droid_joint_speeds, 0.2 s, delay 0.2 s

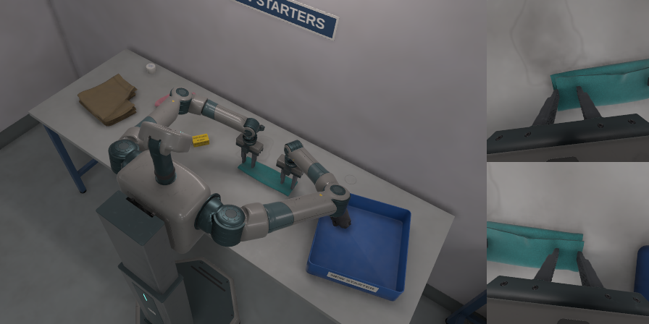R joints 77 35 -95 95 -103 79 -120, 618 -187 30, 1 0 -100, 3 -100 0, 45. L joints 81 18 -102 89 81 -76 75, 611 41 30, 0 0 -100, 4 -100 0, 44. Torso joints 757. Base. Camera -419 -627 1565, 52 35 -78, 58 -81 2

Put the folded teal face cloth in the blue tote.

[-0.02, 0.00, -0.01, -0.02, -0.01, -0.02, -0.01, 0.65, -0.02, 0.00, -0.01, -0.01, -0.02, 0.01, 0.00, 0.65, 0.000, 0.000, 0.000, 0.00]
